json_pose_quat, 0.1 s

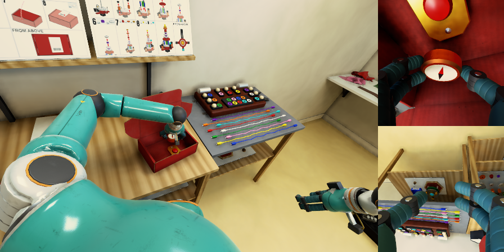R 438 -331 195, 41 21 -89, -68 72 -15, 36, tips 0 -27 145, 12 26 147, -12 26 146. L 586 230 52, 36 18 -91, -54 84 -5, 45, tips 0 33 145, 12 -30 147, -12 -28 146. Base. Camera -3 1 701, 72 19 -66, 38 -91 15
{"right": {"position": [0.438, -0.331, 0.195], "rotation": [0.238, -0.374, 0.896, 0.018], "gripper": 0.036, "thumb": [0.000, -0.027, 0.145], "index": [0.012, 0.026, 0.147], "middle": [-0.012, 0.026, 0.146]}, "left": {"position": [0.586, 0.230, 0.052], "rotation": [0.203, -0.280, 0.937, 0.036], "gripper": 0.045, "thumb": [0.000, 0.033, 0.145], "index": [0.012, -0.030, 0.147], "middle": [-0.012, -0.028, 0.146]}, "base": [0.000, 0.000, 0.000]}

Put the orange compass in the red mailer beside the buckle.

{"right": {"position": [0.437, -0.331, 0.195]}, "left": {"position": [0.590, 0.231, 0.031], "rotation": [0.204, -0.280, 0.937, 0.035], "gripper": 0.030, "thumb": [0.000, 0.018, 0.142], "index": [0.012, -0.017, 0.144], "middle": [-0.012, -0.017, 0.144]}}
